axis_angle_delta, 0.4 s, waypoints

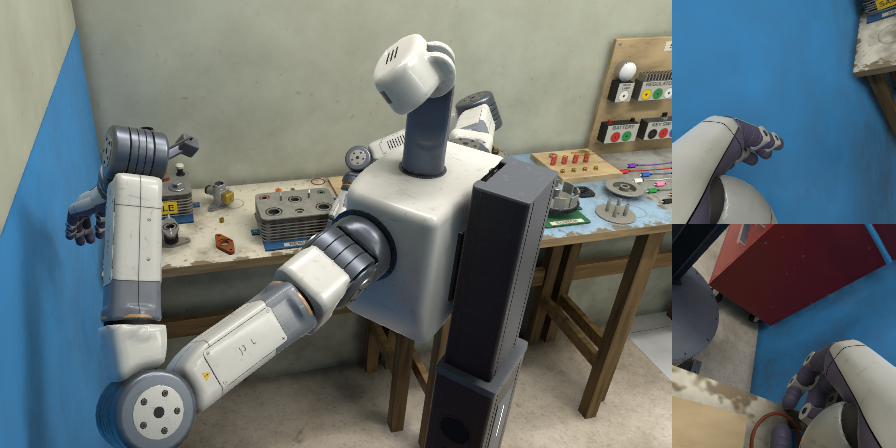R 382 -267 -1, 19 16 -97, -51 86 5, 5, tips 17 32 106, 18 62 108, 6 44 74, -10 40 66, -21 39 60. L 366 389 339, 0 0 -100, -100 4 0, 96, tips 15 12 123, 21 -106 124, 4 -106 125, -13 -107 122, -28 -104 102. Base. Camera -361 863 879, 48 -71 -52, -82 -58 3

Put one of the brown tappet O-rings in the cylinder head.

right position: 0.0 0.0 0.0; gripper: 0.0; thumb: 0.0 0.5 0.0; index: 0.0 -0.6 -0.1; middle: 0.0 0.0 0.0; ring: 0.0 0.0 0.0; little: 0.0 0.0 0.0
left position: 0.0 0.0 0.0
base: 0.0 0.0 0.0
